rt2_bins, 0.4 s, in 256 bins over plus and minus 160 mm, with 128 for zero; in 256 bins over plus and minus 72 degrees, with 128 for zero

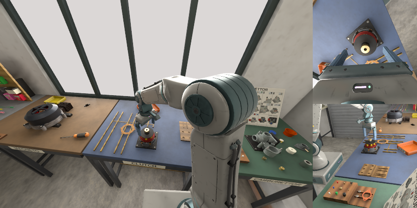R 432 227 123, 0 0 -100, -80 60 0, 110. Base. Camera 11 153 618, 80 3 -60, 4 -100 0

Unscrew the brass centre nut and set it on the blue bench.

0 127 128 117 128 128 128 123 128 128 128
